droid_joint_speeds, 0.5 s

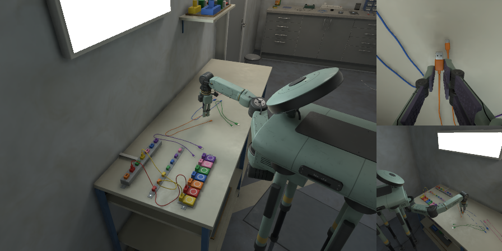R joints 64 106 -87 66 -77 99 122, 768 -306 922, 1 0 -100, -88 47 -1, 15. Torso joints 586. Base. Camera -64 833 1810, 53 -62 -57, -76 -65 -1

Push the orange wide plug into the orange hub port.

[0.16, 0.23, 0.32, 0.18, 0.10, 0.02, -0.27, 0.89, -0.001, 0.000, 0.000, 0.000]
